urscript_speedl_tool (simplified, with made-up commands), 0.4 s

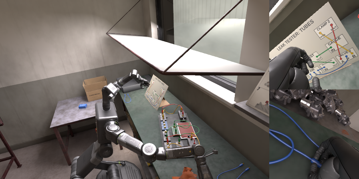R 328 1031 685, 10 99 0, 2 0 -100, 0, tips 18 35 104, 19 56 106, 6 44 71, -10 40 63, -21 39 57. L 15 784 1666, -2 100 4, -91 0 -41, 13, tips 17 -27 106, 17 -67 108, 6 -43 74, -10 -40 66, -21 -39 60. Base. Camera 1025, -6 42 90, 99 13 0

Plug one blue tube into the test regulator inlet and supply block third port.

right: speedl(in_tool([0.008, 0.001, -0.062, 0.00, 0.00, 0.00]), a=5)
right: rq_move(255)
right: set_thumb([0.003, 0.004, -0.001])
right: set_index([0.000, -0.003, 0.001])
right: set_middle([0.000, 0.000, -0.007])
right: set_ring([0.000, 0.000, -0.007])
right: set_little([-0.001, 0.000, -0.004])
left: speedl(in_tool([0.001, 0.000, -0.001, 0.00, 0.00, 0.00]), a=5)
left: rq_move(219)
left: set_thumb([0.000, 0.000, 0.000])
left: set_index([0.000, 0.000, 0.000])
left: set_middle([0.000, 0.000, 0.000])
left: set_ring([0.000, 0.000, 0.000])
left: set_little([0.000, 0.000, 0.000])
set_base([0.000, 0.000, 0.000])
